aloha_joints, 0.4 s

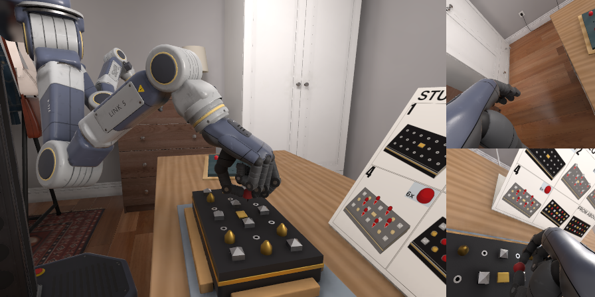R joints 84 36 -26 91 22 -85 -6, 341 -641 82, 0 0 -100, 70 -72 0, 3, tips 17 33 106, 19 59 108, 6 45 65, -10 42 57, -22 42 52. L joints -58 59 65 134 -45 -108 -47, 401 175 194, 0 -1 -100, -100 0 0, 96, tips 15 12 123, 21 -106 124, 4 -106 125, -13 -107 122, -28 -104 102. Torso joints 454. Base. Camera 108 -942 248, 51 83 -21, 85 -52 0
[-1.019, 1.023, 1.131, 2.347, -0.777, -1.888, -0.825, 1.00, 0.015, 0.012, 0.123, 0.021, -0.106, 0.124, 0.004, -0.106, 0.125, -0.013, -0.107, 0.122, -0.028, -0.104, 0.102, 1.473, 0.621, -0.460, 1.595, 0.388, -1.483, -0.099, 0.04, 0.017, 0.033, 0.106, 0.019, 0.059, 0.108, 0.006, 0.045, 0.065, -0.010, 0.042, 0.057, -0.022, 0.042, 0.052, 0.454, 0.000, 0.000, 0.000]

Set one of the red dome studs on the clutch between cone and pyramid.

[-1.018, 1.023, 1.132, 2.347, -0.776, -1.888, -0.826, 1.00, 0.015, 0.012, 0.123, 0.021, -0.106, 0.124, 0.004, -0.106, 0.125, -0.013, -0.107, 0.122, -0.028, -0.104, 0.102, 1.511, 0.704, -0.409, 1.408, 0.452, -1.402, -0.226, 0.01, 0.018, 0.037, 0.105, 0.019, 0.055, 0.106, 0.006, 0.044, 0.065, -0.010, 0.042, 0.058, -0.022, 0.042, 0.052, 0.454, 0.000, 0.000, 0.000]
